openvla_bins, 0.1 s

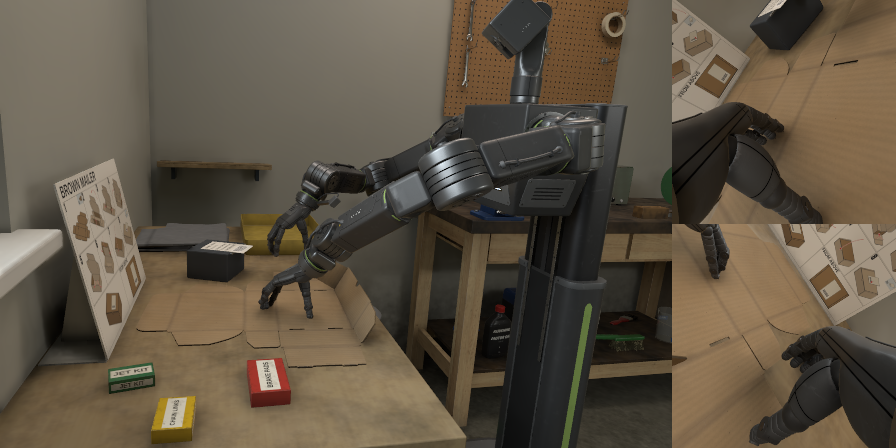R -114 64 1255, -1 96 30, -87 14 -47, 73, tips 12 -4 105, 18 82 105, 3 82 105, -11 83 102, -23 81 89. L -101 182 1057, -10 97 23, 91 18 -38, 81, tips 13 11 103, 18 -89 104, 3 -90 105, -11 -90 102, -24 -88 86. Base. Camera 1221, 5 -98 -21

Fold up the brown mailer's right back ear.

127 136 130 129 133 128 234 128 128 128 128 128 128 128 128 128 128 128 128 128 128 128 128 128 128 128 128 128 230 128 128 128 128 128 128 128 128 128 128 128 128 128 128 128 128 128 128
